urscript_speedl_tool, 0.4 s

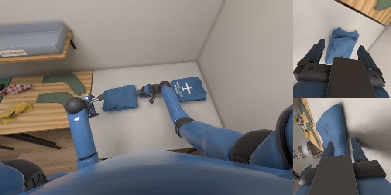R -58 821 484, -77 63 12, 64 77 9, 50. L -310 699 333, -5 91 42, -28 -42 86, 94. Base. Camera 1641, 0 87 49, 100 0 0

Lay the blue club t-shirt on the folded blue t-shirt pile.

speedl(in_tool([-0.011, -0.032, 0.048, 0.00, -0.02, -0.02]), a=5) # right
rq_move(120) # right
speedl(in_tool([0.000, 0.000, 0.000, 0.00, 0.00, 0.00]), a=5) # left
rq_move(0) # left
set_base([0.000, 0.000, 0.000])
